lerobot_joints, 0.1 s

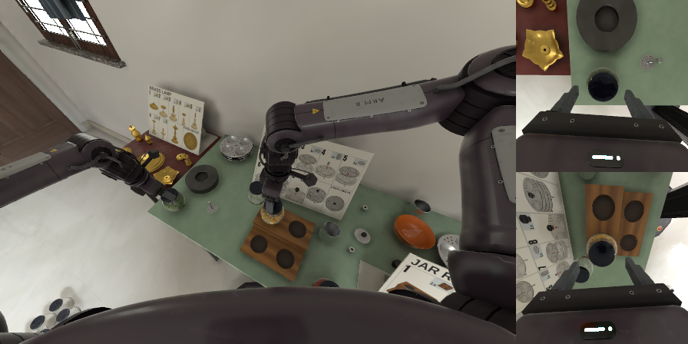R joints 110 25 -112 112 -72 11 110, 411 -68 996, 0 -1 -100, -92 39 0, 86. L joints 85 69 -101 98 -62 -2 -98, 502 344 912, 19 -13 -97, -58 -82 0, 86. Torso joints 779. Base. Head -3 52. Camera 131 -2 1483, 62 -3 -79, -5 -100 0
{"right_j1.pos": 109.6, "right_j2.pos": 24.7, "right_j3.pos": -111.6, "right_j4.pos": 112.5, "right_j5.pos": -71.5, "right_j6.pos": 11.4, "right_j7.pos": 109.5, "right_grip.pos": 78, "left_j1.pos": 85.2, "left_j2.pos": 69.1, "left_j3.pos": -100.8, "left_j4.pos": 97.6, "left_j5.pos": -61.5, "left_j6.pos": -2.2, "left_j7.pos": -98.0, "left_grip.pos": 78, "t1.pos": 778.6, "forward.pos": 0.0, "left.pos": 0.0, "turn_left.pos": 0.0, "pan.pos": -2.8, "tilt.pos": 51.5}

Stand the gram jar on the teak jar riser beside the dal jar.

{"right_j1.pos": 109.6, "right_j2.pos": 24.7, "right_j3.pos": -111.7, "right_j4.pos": 112.4, "right_j5.pos": -71.5, "right_j6.pos": 11.4, "right_j7.pos": 109.4, "right_grip.pos": 78, "left_j1.pos": 84.1, "left_j2.pos": 68.1, "left_j3.pos": -101.0, "left_j4.pos": 96.6, "left_j5.pos": -60.3, "left_j6.pos": -2.6, "left_j7.pos": -98.1, "left_grip.pos": 78, "t1.pos": 778.5, "forward.pos": 0.0, "left.pos": -0.1, "turn_left.pos": 0.0, "pan.pos": -2.8, "tilt.pos": 51.5}
